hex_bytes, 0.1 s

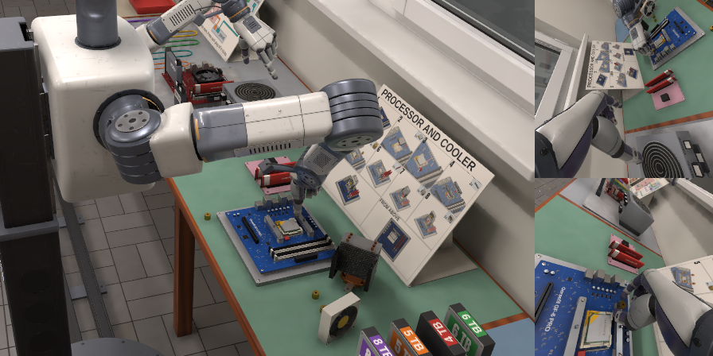R 150 959 1302, 1 100 2, -2 -2 100, 13, tips 16 27 124, 15 66 125, 7 44 74, -10 40 66, -21 39 59. L 47 767 1636, 25 94 24, -69 0 73, 65, tips 15 7 124, 15 -101 125, 6 -44 74, -10 -40 66, -21 -39 60. Camera 1008, 5 56 83, 100 -8 0

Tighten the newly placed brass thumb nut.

8017F180D81180278EDF78008008008008008008008008008008008008008008007FF801800800800800544800800800800800800800800800800800800800800800
